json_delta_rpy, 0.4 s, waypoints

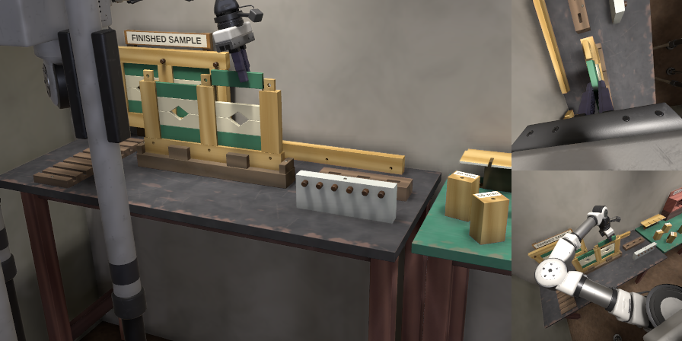R 705 -98 269, 1 -24 -97, -100 -1 -1, 8. Base. Camera -643 -821 630, 82 43 -37, 45 -89 -4

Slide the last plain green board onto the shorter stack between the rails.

{"arm": {"position": {"x": 0.0, "y": 0.0, "z": -10.0}, "rotation": {"roll": 0.0, "pitch": 0.0, "yaw": -0.3}, "grip": 0.00}, "base": {"forward": 0.5, "left": 0.3, "turn_left": 0.0}}
